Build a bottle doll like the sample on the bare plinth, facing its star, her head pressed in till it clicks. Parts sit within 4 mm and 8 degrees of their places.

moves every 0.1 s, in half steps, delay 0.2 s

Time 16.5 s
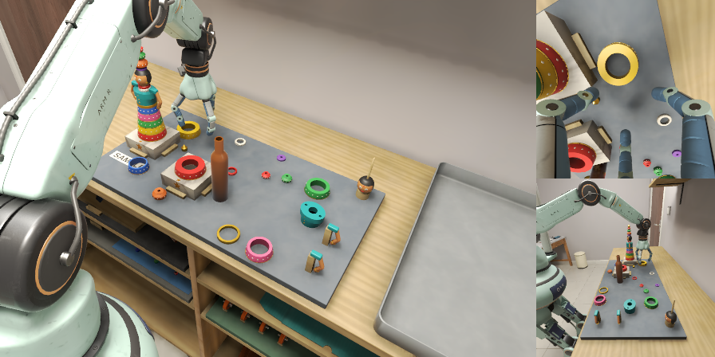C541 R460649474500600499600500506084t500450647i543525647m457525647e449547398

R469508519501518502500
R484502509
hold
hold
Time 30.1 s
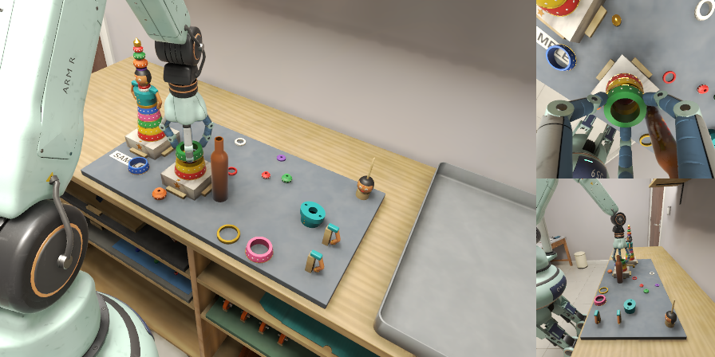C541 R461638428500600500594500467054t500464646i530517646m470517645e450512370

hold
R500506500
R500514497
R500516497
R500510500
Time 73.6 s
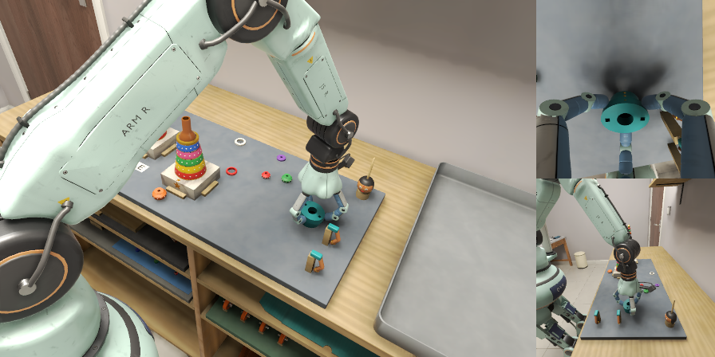C541 R535658399500600500518500402051t500465640i528516637m470517638e491530364

R464452509498496501500
R442442519495492504500
R424432525495490506500
R412428529495490506500
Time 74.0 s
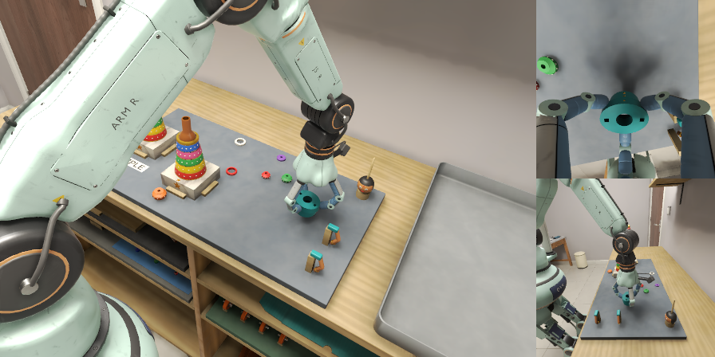C541 R530650400499600499520499402050t500466638i528515636m470516637e486525363

R406428531495490506500
R406432531495488506500
R406432531493488508500t500508498i488497495
R401434532493488508500
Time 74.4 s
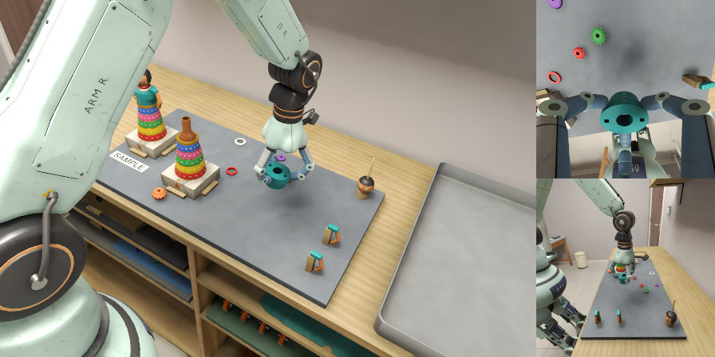C541 R511634406496600495528497404050t500466638i528515636m471516637e473515361

R399436532493488508500
R399436532492488506500
R401440532492490506500
R400442533493490508500m514494493
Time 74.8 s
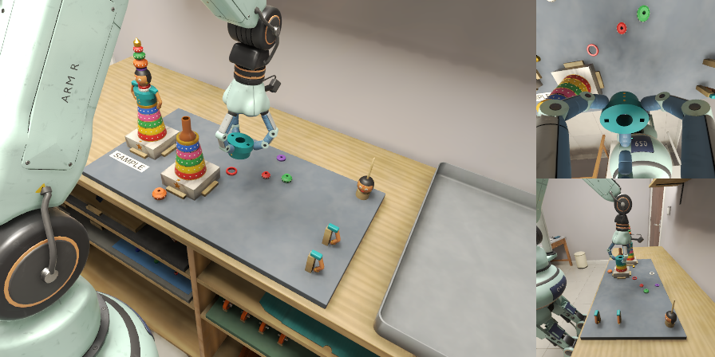C541 R490620413492599490536493407050t500466638i527516636m470516637e461508359

R400448533493488508500
R412460529494490505500
R424474525494490505500
R443490518
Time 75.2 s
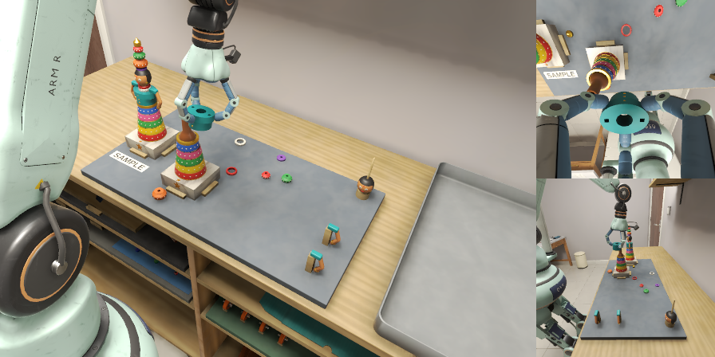C541 R469609420490598484545490411050t500466639i527516635m470517636e452505358

R466506511498496504500
R482510506
hold
hold
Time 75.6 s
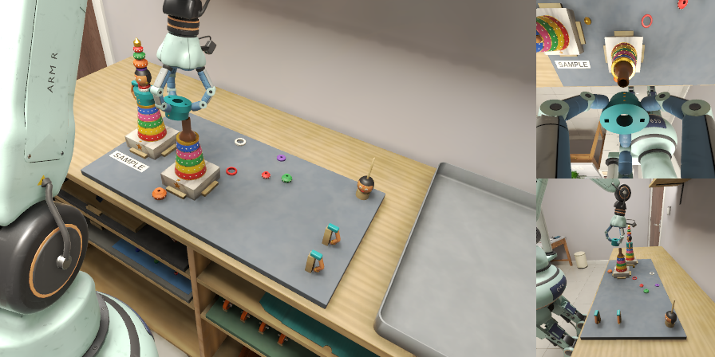C541 R458607423489598481549489413050t500466638i527516635m470517636e449505360

Rt500507498i487497494
R500502500
hold
hold
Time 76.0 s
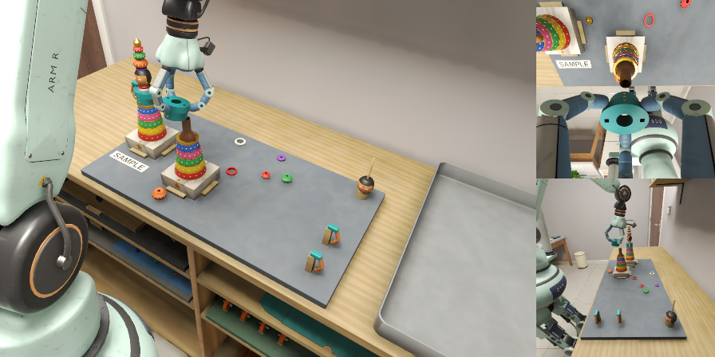C541 R458608423488598481549489413050t500466639i527516635m470517636e449506361

hold
R510506513498500501500
R519514525497500502500
R522524529495500504500m515495494
R518530524
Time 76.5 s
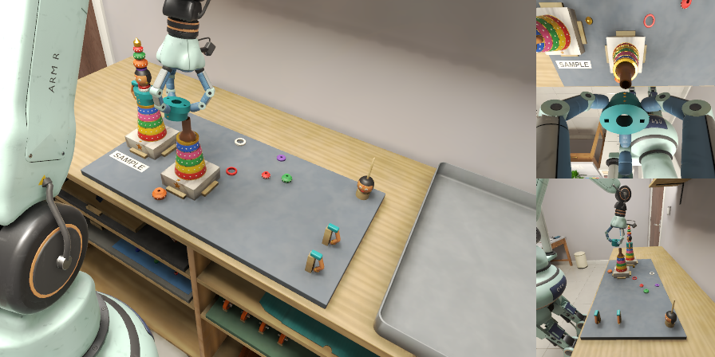C541 R459608424488597481549489413050t500466639i527516635m470517636e449507362

R508530511498500501500
R502528503
R499520498
R499512498
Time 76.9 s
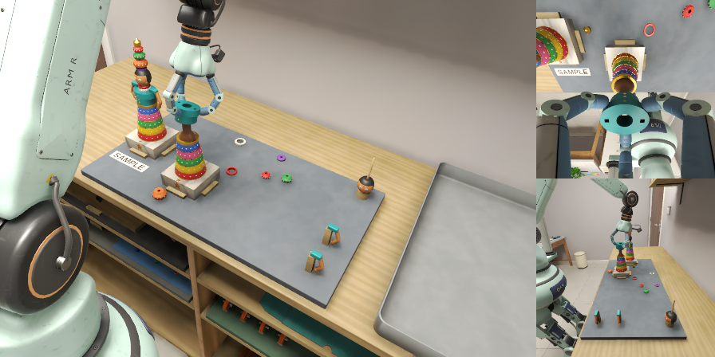C541 R462614429486597478549488414050t500466639i527516635m470517636e452512369

R498506497
R498506497
R499508498
R499508498
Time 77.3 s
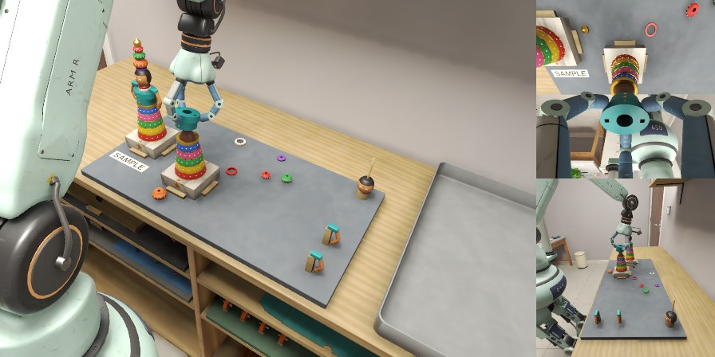C541 R462617429486597478549488414050t500466639i527516635m470517636e452513370

R500504500t500505498
hold
R500500500
hold
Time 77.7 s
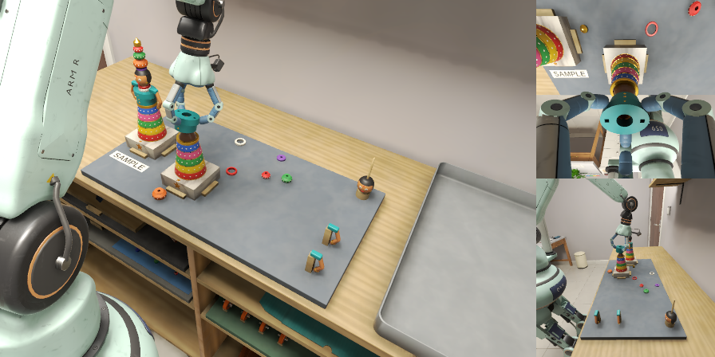C541 R462618428486597478549488414050t500466639i527516635m470517636e452513370

hold
R500502500506500495500
R499504498513500490500
R499506498516500488500m516494493
R499506498517500489500
R500506500517500489500
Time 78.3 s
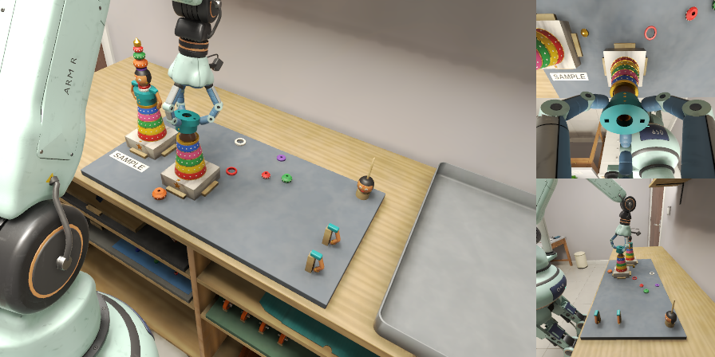C541 R462619428490598483549490413051t500466639i527516635m470517636e451511368

R500506500513500490500
R500510500508500494500
R500516500505500496500
R500522500
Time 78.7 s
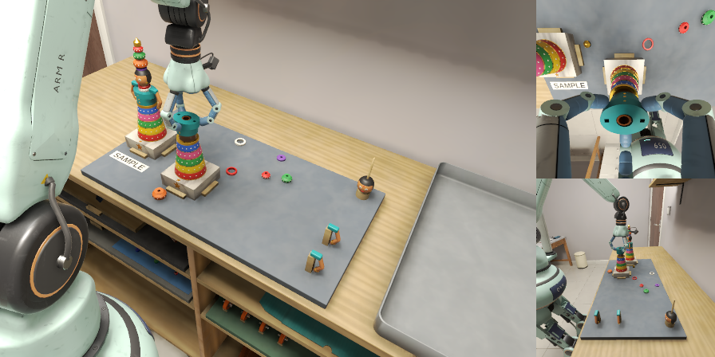C541 R462621428497600494548496412050t500466639i527516635m471517636e449508364

R500520500
R500512500
hold
hold
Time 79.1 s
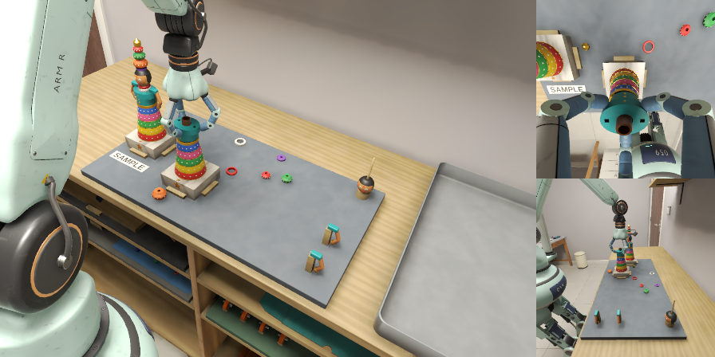C541 R462625428499600496548497412050t500466639i527516635m471517636e449508365

R500500500t500503499i493498498m508497498
Rt500501500i499500500m501500500
R500498500t500498503i502501503m498501503
Rt500495505i503502505m497502505
Rt500494506i505503508m495503508
R500496500i506504508m495503507
